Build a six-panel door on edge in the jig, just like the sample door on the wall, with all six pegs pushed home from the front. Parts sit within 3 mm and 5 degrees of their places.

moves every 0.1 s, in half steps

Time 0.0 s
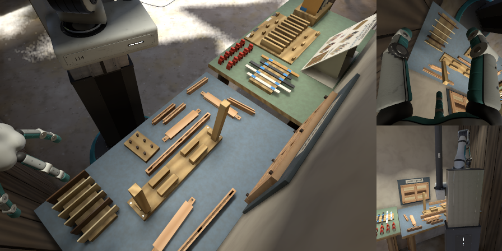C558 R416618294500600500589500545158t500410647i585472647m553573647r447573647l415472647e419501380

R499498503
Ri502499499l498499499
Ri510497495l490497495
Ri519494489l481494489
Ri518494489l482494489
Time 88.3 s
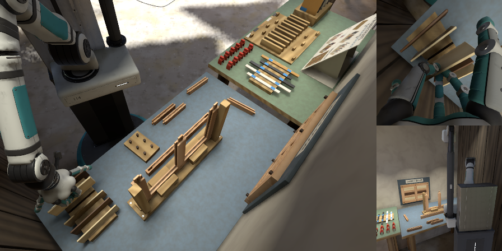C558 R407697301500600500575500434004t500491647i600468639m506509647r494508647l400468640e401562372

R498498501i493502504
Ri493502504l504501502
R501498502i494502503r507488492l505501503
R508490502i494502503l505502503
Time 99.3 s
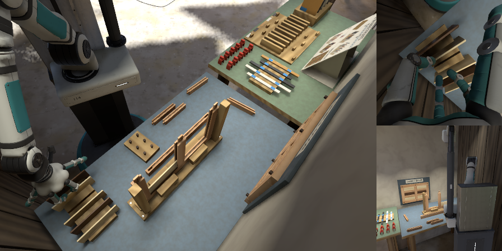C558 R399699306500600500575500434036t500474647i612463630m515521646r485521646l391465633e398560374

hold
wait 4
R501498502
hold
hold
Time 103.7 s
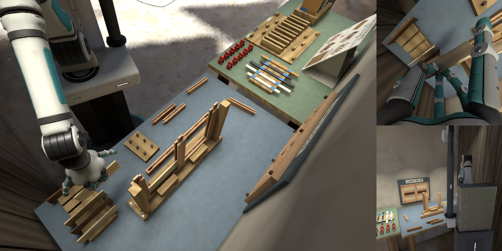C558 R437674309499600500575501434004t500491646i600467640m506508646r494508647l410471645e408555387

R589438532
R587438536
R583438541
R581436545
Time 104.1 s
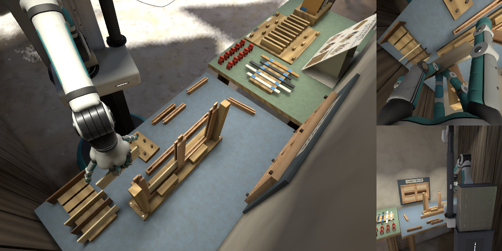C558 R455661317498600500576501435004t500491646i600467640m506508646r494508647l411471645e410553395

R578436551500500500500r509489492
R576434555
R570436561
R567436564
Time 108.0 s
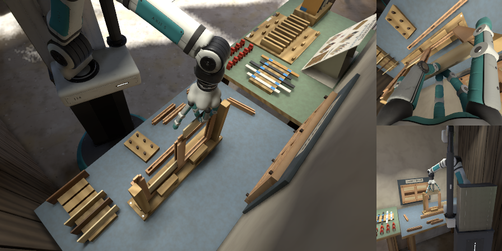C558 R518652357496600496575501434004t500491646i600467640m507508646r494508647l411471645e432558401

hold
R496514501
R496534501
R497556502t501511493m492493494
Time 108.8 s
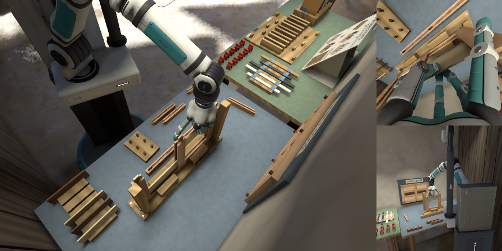C558 R517674357495600496575501434004t500491646i600467640m507508646r494508647l411471645e438562398

R497578502t501511493r510488490
R498578501t501511493
R497578499t501511494
R497572499t501511494
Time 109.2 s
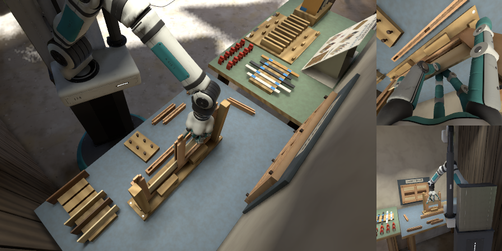C558 R517691357495600496575501434004t500491646i600467640m507508646r495508647l411471645e445567395

R497564502t501511494
R497548502t501512493m493491493
R497532502t501512493
R497518499t501512493
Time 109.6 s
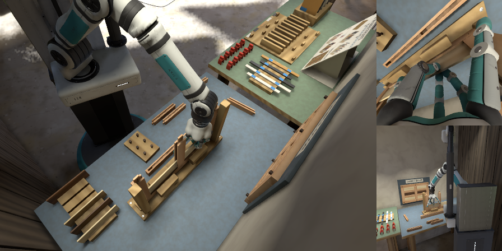C558 R517701357496600496575501434003t500491646i600467640m507508646r495508646l411471645e450571393

R497512499t501512493
R498506501t501512493m492491493
Rt501512493
Rt501512493
Rt501512493
Rt501511493
Rt501511493
Rt501511493r509488491
Rt501511493
Rt501509495m494493495r507491493
R496498501t500503499m498498499r503497498
Rt500499500m500501500r500501500
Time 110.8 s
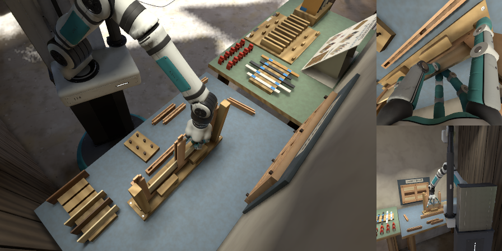C558 R517702357496600496575500434004t500490646i600467640m507508646r494508647l411471645e451572392

Rm500501500
R498496501t500499499m500501499r500501499
R498486501m500501499r500500499
R498470501t500497500m502502500r499502500
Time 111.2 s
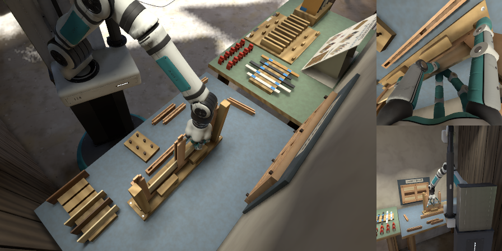C558 R517702357496600496575501434008t500488646i600467640m508510646r493509647l411471645e450572393

R498446501t500493500i504499497m503505500r496505500l492498496
R498422501t500490500i507498495m505508500r494508500l487496492
R498402501t500489500i510497492m506510500r493510500l487496492
R497390499498502501500t500489500i507498494m507511500r492510500l487496491
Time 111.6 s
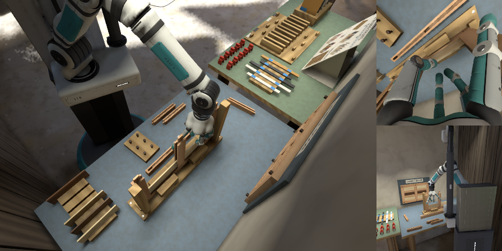C558 R518689357496600496575500434022t500480646i604466637m511515646r489515646l403468641e444566396

R497386499t500489501i506498495m508511501r492510501l490497492
R498386501500500500500t500491501i504499496r494508501l491497493
R499388503t500494500r496506500l494498495
R503392505500502500500
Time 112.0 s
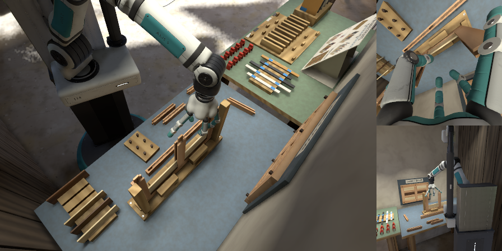C558 R518662357496600495574500433050t500467647i611464630m519527647r481526647l389464631e435560400

R516410513500510500500l498499498
R531430525500520500500
R552458542501532497500i501500499
R568478558499540496500
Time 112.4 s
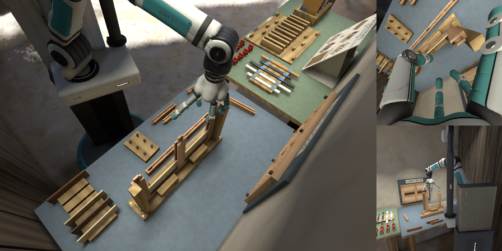C558 R523648360496600495567499426052t500466646i612464630m520527647r480528646l388463629e435559402

R575494568499546496500
R577502576501548497500
R575508580499548496500
R571514580499546496500
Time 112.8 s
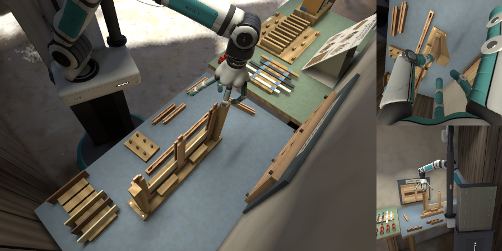C558 R542647377497600496534497406052t500466646i613464629m520527647r480528646l388463629e446565405

R566524576501544494500
R564538570502540496500
R563556561502536496500
R560570554502532496500
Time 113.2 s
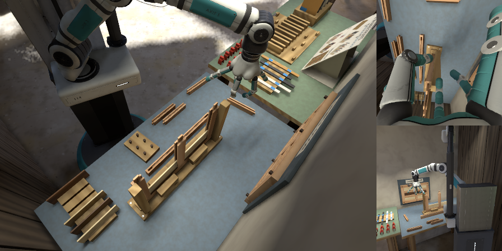C558 R556656392498600497505497400052t500466646i613464629m520527647r480528646l388463629e458574409

R556578551501530497500
R552580552501530497500
R546584554501530497500
R542586556502530496500
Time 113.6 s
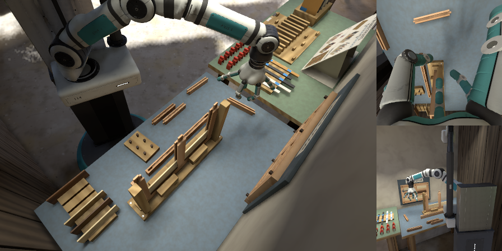C558 R568673403498600498482498402052t500466646i613464629m520527647r480528646l388463629e470587412

R538586556502530496500
R533588557501528497500
R529590558501528497500
R523588557501528497500
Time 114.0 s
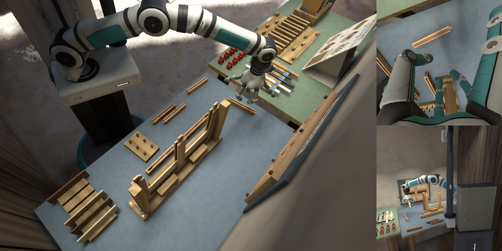C558 R577693415499600499461499408052t500466646i613464629m520527647r480528646l388463629e478602417

R516580552501526497500
R511568545501522497500
R505548533501516497500
R502530521501510497500
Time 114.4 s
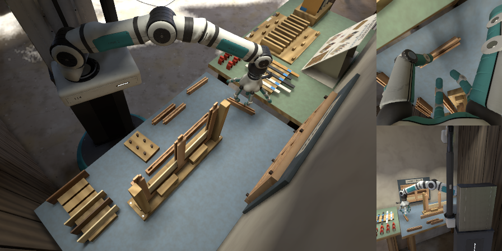C558 R580708425500600499446499416052t500466646i613464629m520527647r480528646l388463629e482614421

R499512510
hold
hold
hold
hold
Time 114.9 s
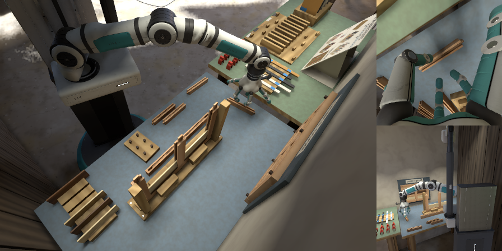C558 R580709426500600499445500417052t500466646i613464629m520527647r480528646l388463629e483615422

R497514499t500503500m498497500r502498500
R498530501t500506500m496494500r504495500
R497544502503500501500t500509500m494492500r506492500
R498546501t500511500m493490500r507491500
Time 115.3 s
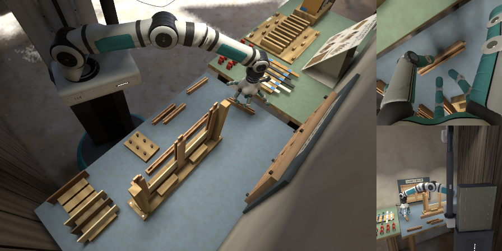C558 R580714426500600500445500416045t500470646i613464629m518524647r482525647l388463629e484619422

R497546499t500511500m493490499r507490500
R497538499t500511500m492490499r507490500
R496528501t500510500m496495500r506491500
R496518501t500499500m500501500r503495500
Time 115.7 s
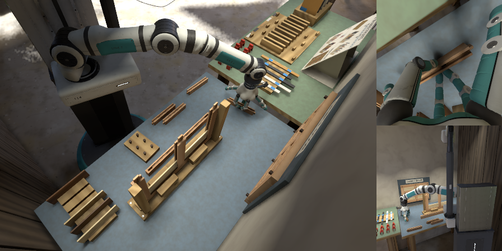C558 R580724426500600501445501417019t500482648i613464629m509514647r490514648l388463629e485624422

R496510501t500505496i499500501m499496497r501496497l501500501
Rt500510493i496501503m496491494r503493494l504501504
Rt500515492i494502505m494489494r504491493l506502505
Ri494502505m495490495l506502505
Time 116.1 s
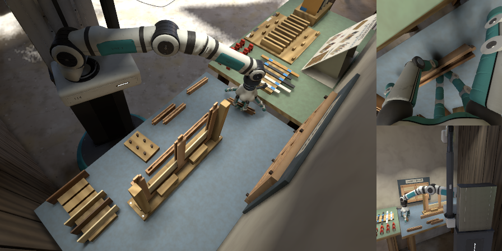C558 R580725426500600501445501416017t500482646i610465631m508513646r492513646l390464632e485625422

Ri494502505m496490495r503491495l506502505
Ri494502505l506502505
R497488499i494502504m497490495l506502504
R497478499i494502504l506502504
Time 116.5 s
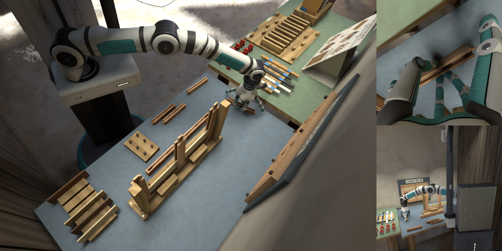C558 R580725426500600501445501416016t500482646i604467636m508513646r492514646l397466637e485625422

R497464499i493502504l506502504
R496456501i494502504r502490496l506502504
R498454501i494502503m497489495l507502504
R498460501i495501503m498489495l505502503
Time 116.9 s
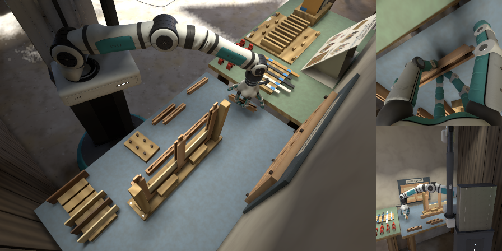C558 R580717426500600501445501417017t500482646i596469641m508513646r492513646l405469642e484619422

R496474501i495501503r502490495l504502502
R496488501
Ri496501502l502501501
Rr501490495l502501501
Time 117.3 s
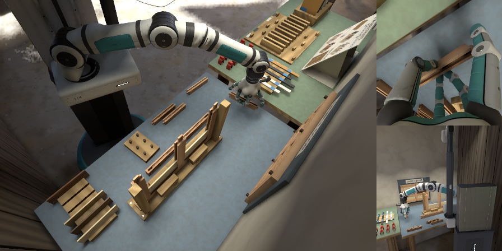C558 R580714426500600501445501416016t500482647i591470644m509513646r492513646l409471644e483618422

R497496499
R498488494500496500500
R498476487499492498500
R498456472499488498500m499489495l501500500
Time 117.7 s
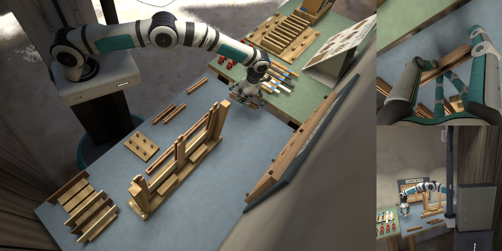C558 R581712425500600500447501415016t500482647i589471645m509513646r491513646l410471645e483617421

R499436460499484498500
R500420450498478497500
R497412445498474497500
R493408440498474497500
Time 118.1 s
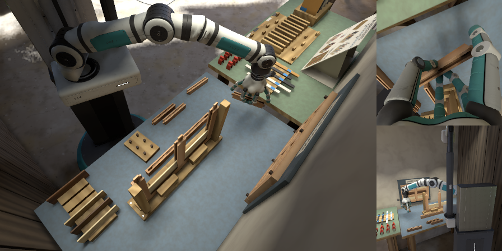C558 R581697415503600499461500408016t500482647i589471645m509513646r492513646l411471645e480607417

R489408440499474498500t500514492m500488495r500490496
R486408440496474498500
R483408442496474498500
R478410442496474498500
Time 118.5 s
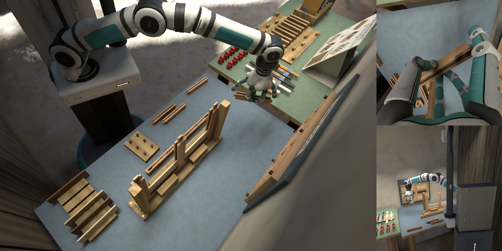C558 R579680403504600498477499403017t500482647i589471645m509512646r491513646l411471645e475596411

R475410442496474498500
R471410442496474498500
R468410442496474498500
R463410445496474501500r499490496
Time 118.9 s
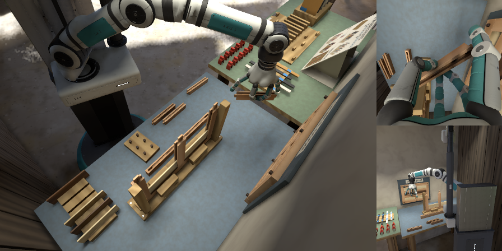C558 R573659389507600497499497400017t500482647i589471645m509512646r492513646l411471645e468586407

R460414445496474501500
R453424445496472501500
R443436444494470502500
R432456445494468506500
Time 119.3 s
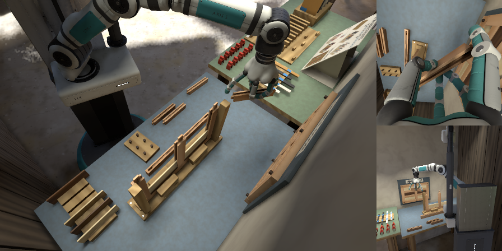C558 R564643377508600495520494402017t500482647i589471645m509512646r491513646l411471645e459576403

R423476446497466509500
R413492445498464511500
R406500450498462511500t501515491m501489495r498490496
R401506456499462513500
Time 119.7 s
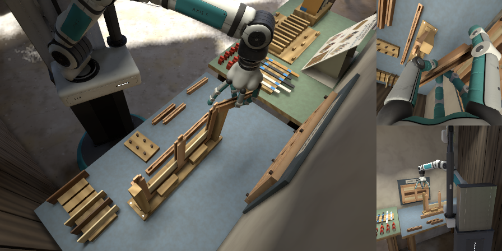C558 R549641367503600495542494410017t500482647i589471645m509512646r491513646l411471645e448567401

R398510460502462513500
R403514466503464512500
R409516472502466511500
R427520481501474509500
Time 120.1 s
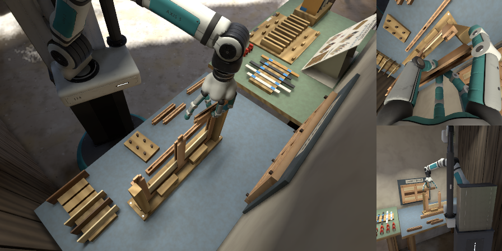C558 R526644358496600496568500427017t500482646i589471645m509512646r491513646l411471645e437560401

R445520489502482506500
R469518497501490504500
R486512497
R496506501
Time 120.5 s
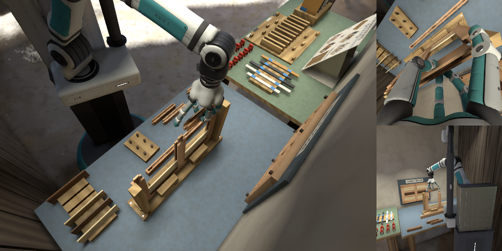C558 R518648357493600496574502433017t500482646i589471645m509512646r491513646l411471645e434559401

Rr497490497
hold
hold
hold
